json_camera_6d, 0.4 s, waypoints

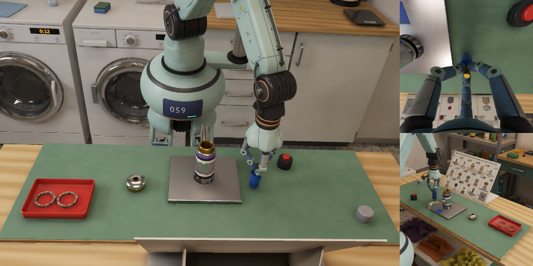R 157 93 988, -6 78 62, 88 33 -34, 6, tips 0 -10 146, 10 5 146, -10 6 146. Base. Camera 764, 5 -79 -62
{"arm": {"position": [0.157, 0.093, 0.988], "rotation": [0.473, -0.522, 0.710, 0.879, 0.334, -0.339], "gripper": 0.006, "thumb": [0.000, -0.010, 0.146], "index": [0.010, 0.005, 0.146], "middle": [-0.010, 0.006, 0.146]}, "base": [0.000, 0.000, 0.000]}

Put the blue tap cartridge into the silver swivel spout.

{"arm": {"position": [0.118, 0.023, 0.942], "rotation": [0.472, -0.522, 0.710, 0.879, 0.335, -0.339], "gripper": 0.000, "thumb": [0.000, 0.005, 0.137], "index": [-0.010, -0.006, 0.133], "middle": [0.009, -0.005, 0.133]}, "base": [0.000, 0.000, 0.000]}
